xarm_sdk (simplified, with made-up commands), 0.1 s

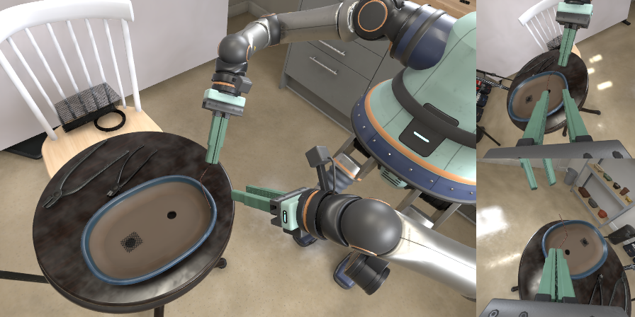R 500 -265 139, 60 45 -65, 76 -57 31, 1. L 527 -138 187, 11 -80 -59, -94 12 -33, 25. Camera 754 40 655, -45 -41 -79, -75 66 8
right.set_servo_cartesian([499.6, -265.3, 138.8, 154.7, -43.6, 71.2])
right.set_gripper_position(11)
left.set_servo_cartesian([527.0, -137.6, 187.4, -150.7, -47.4, -119.7])
left.set_gripper_position(261)

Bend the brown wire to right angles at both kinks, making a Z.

right.set_servo_cartesian([500.9, -239.2, 140.9, 153.6, -42.0, 80.5])
right.set_gripper_position(5)
left.set_servo_cartesian([532.5, -156.6, 172.5, -150.7, -47.0, -119.6])
